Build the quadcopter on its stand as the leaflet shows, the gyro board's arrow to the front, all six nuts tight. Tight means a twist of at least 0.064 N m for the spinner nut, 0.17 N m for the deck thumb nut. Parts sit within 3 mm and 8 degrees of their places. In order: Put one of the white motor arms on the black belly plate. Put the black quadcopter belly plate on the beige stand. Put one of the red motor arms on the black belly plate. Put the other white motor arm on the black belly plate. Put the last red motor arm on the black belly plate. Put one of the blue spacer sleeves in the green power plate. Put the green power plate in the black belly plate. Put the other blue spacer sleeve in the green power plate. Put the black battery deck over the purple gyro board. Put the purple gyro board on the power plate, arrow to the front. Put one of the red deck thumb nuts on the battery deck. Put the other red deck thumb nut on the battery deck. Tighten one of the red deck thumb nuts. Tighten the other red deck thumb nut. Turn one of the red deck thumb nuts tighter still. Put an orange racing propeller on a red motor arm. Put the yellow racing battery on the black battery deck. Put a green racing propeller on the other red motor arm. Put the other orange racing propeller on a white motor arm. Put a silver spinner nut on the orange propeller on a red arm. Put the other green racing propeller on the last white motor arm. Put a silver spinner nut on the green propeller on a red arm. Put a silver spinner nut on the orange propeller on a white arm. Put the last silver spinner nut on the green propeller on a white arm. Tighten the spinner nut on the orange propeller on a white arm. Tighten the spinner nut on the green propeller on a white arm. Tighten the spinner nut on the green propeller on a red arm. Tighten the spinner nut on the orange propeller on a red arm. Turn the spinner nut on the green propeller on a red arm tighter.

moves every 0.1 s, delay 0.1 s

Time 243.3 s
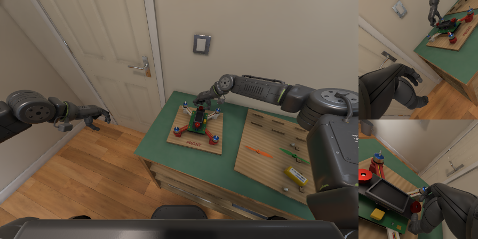C551 R529622365502600500403502526019t514518590i514561591m505537562r492533555l482533550e589563300 L420603322500600500450500413032t513483604i520438605m505438605r492466555l482468550e369559238 E500550

R498499497500450502500
R498498497500470502500
hold
hold
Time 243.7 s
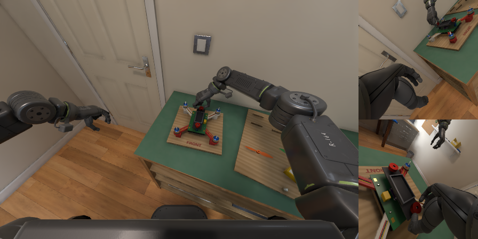C551 R529623365499600500402499482019t514518590i514561591m505537562r492533555l482533550e578567304 L420604322500600500450500413032t513483604i520438605m505438605r492466555l482468550e370559238 E500550

hold
Rt500501500
Rt501505500i501495500
R500500500500501499500
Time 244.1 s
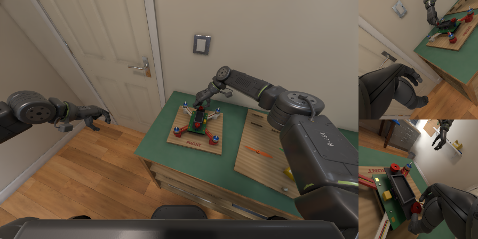C551 R529623365499600500402499481015t514520590i514559591m505537562r492533555l482533550e578567304 L420604322500600500450500413032t513483604i520438605m505438605r492466555l482468550e370559238 E500550

R501500499500502499500
Rt500502500i500495500
R501499498500502500500t499497500
R501499499500505500500i500498500
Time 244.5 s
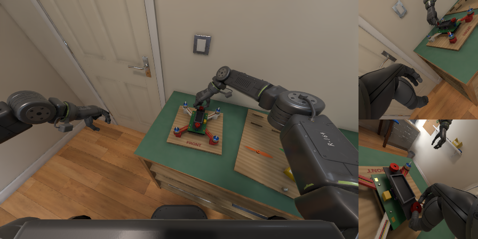C551 R529623365500600500401500483011t514522591i514555592m505537562r492533555l482533550e578567304 L420604322500600500450500413032t513483604i520438605m505438605r492466555l482468550e370559238 E500550

R502500499500522500500t500504498i501496498
R503500500501541500500t501511496i502491495m500500497r500500498l500500498e537488485
R503499499501555500500t502515494i503487493
R503499498501560501500i502487493r500500497
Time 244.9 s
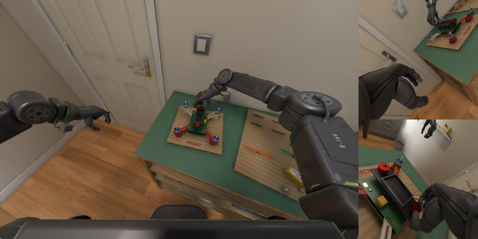C551 R529623366502600500403502522010t514523590i516554591m505537560r492533554l482533548e588563300 L420604322500600500450500413032t513483604i520438605m505438605r492466555l482468550e370559238 E500550

R502499497501556502500t501515494i502485492m500500497l501500498e517459490
R501499497501551503500r500500498
R501500497500547502500m500500497r500500498l501500498e495466500
R500500496500548501500t502514494m500500497r500500498l500500498e496488501
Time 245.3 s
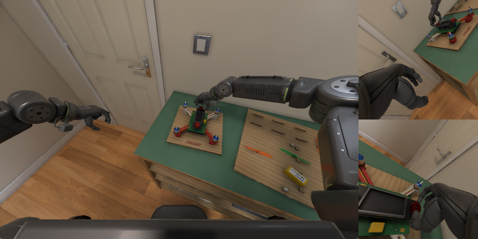C551 R530623365501600500436501577009t513523590i518554592m505537557r492533551l483533546e591549298 L420604322500600500450500413032t513483604i520438605m505438605r492466555l482468550e370559238 E500550

R500500497500550500500
R500500498501555500500m500500498r500500498l500500498
R500500498502558500500
R499500498502561500500e467504517
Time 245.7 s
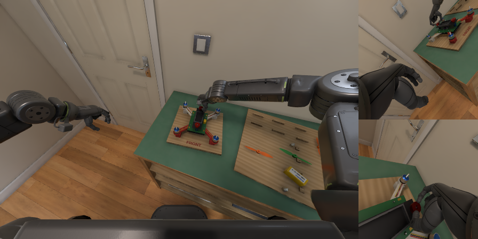C551 R530622365500600499494501600009t513524590i518554592m505537554r492533549l482533544e588549300 L420604322500600500450500413032t513483604i520438605m505438605r492466555l482468550e369559238 E500550

R499500498501562500500t503514493m500501499r500501499l500501499e457499519
R499500498500562499500e444487519
R499500498500560499500t503511495i499487493e437480516
R499500499500543498500t501504498i499495498e448484511
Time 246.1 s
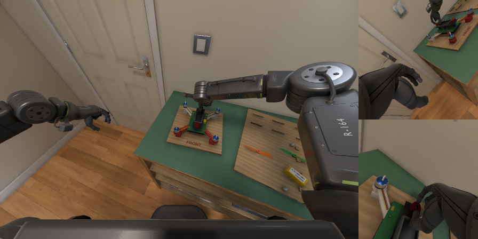C551 R530622365499600499568501573010t514523590i517554592m505538553r492534548l482534543e572546306 L420604322500600500450500413032t513483604i520438605m505438605r492466555l482468550e370559238 E500550

R500500499501520498500t499500500i501500500m500499501r500499501l500499500
R501500500500489499500t499498500i501501500
R502500500500463500500t500497500i501502500
R502500499500446500500t500496501i500503500e545503488
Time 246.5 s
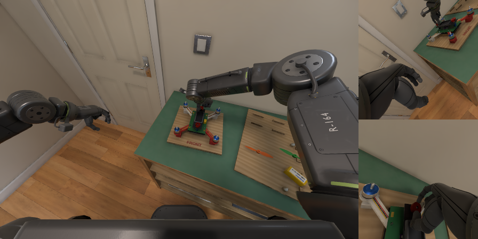C551 R530623365500600500563500578012t513522590i518556592m505537554r492533549l482533543e569543306 L420604322500600500450500413032t513483604i520438605m505438605r492466555l482468550e370559238 E500550

R502500499500439500500t499495500i500505500m500500501l500500501e552511485
R501499499500438500500t500495501i498505500m500500504r500500502l500500503
R501499499500438501500t501498500i497503500m500500505r499501504l501499503
R501499499501441501500t501500500m500500505r500500504l500500504e532511486
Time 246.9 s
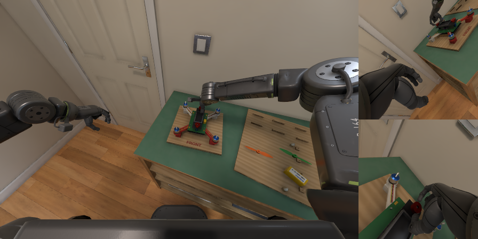C551 R529623365501600498486502599019t513517591i516561592m505536558r492533552l482532546e585545301 L420604322500600500450500413032t513483604i520438605m505438605r492466555l482468550e370559238 E500550

R501499500501445501500i498500500m500500504r500500502l500500503
R501498501501449501500i498500500m500500503r500500502
R500498502501451501500e512529496
R500498502501451502500m500500501l500500501
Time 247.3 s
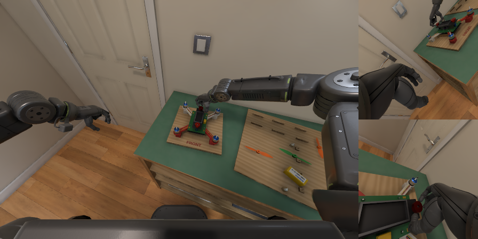C551 R529623365502600499436502577019t514517591i514561592m505536562r492533554l482533549e591550298 L420604322500600500450500413032t513483604i520438605m505438605r492466555l482468550e370559238 E500550

R501499500500447502500r500500501l500500501
R501499499500443502500r500500501
R500499498500439502500
R498500498500439502500e452520521
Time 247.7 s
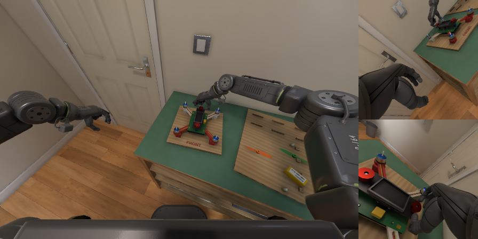C551 R529623365502600500402502522019t514517590i514561592m505536562r492533555l482533550e588565300 L420604322500600500450500413032t513483604i520438605m505438605r492466555l482468550e369559238 E500550

R498499498500454502500
R498498498500474502500
hold
hold
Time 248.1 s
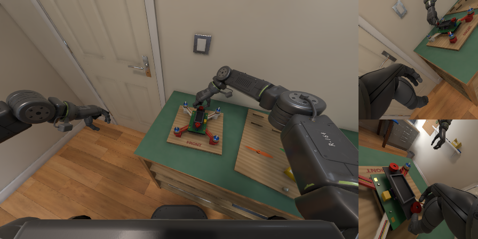C551 R529622365499600500402499481019t514517590i514561592m505536562r492533555l482533550e578567304 L420604322500600500450500413032t513483604i520438605m505438605r492466555l482468550e370559238 E500550

hold
R501500499500501499500t500502500i500498500
R501500499500502499500t501505500i501495500
Ri501495500
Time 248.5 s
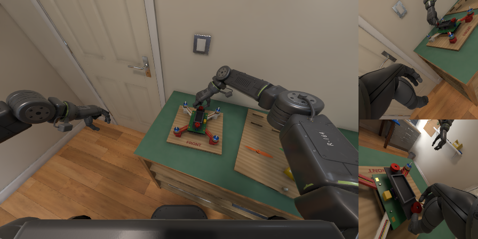C551 R529623365500600500402500482016t514519591i514559592m505536562r492533555l482533550e578567304 L420604322500600500450500413032t513483604i520438605m505438605r492466555l482468550e370559238 E500550

R501499499500502500500i501495500
Rt500502500i500495500
R501499499500505500500t500502500i500500499
R502500499501522499500t500501500
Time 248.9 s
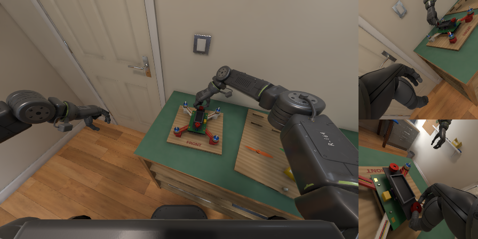C551 R529622365500600500401500484011t514522591i514555592m505536562r492533555l482533550e578566304 L420604322500600500450500413032t513483604i520438605m505438605r492466555l482468550e370559238 E500550

R503500499501541499500t500503498i501494497e538488484
R503500499501555500500m500500498r500501498l501501498
R502499498500560501500t500503498i501492498m500500497r500500498e532468484 Le500499501
R502499497501557502500t500504499r500500498
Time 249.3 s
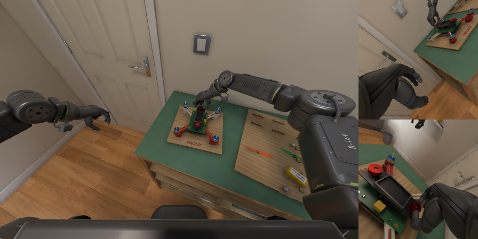C551 R529623366503600500408503540010t514523590i515555591m505536560r492534553l482533548e590560299 L420603322500600500450500413032t513483604i520438605m505438605r492466555l482468550e370559238 E500550

R502499497501552502500i501492497m500500497r500500498l500500498
R501500496500549502500t501506498i502491496e497468499
R501501496500550501500m500500498r500501498l500500498e495488502
R501501497501553501500t502508497i502489495
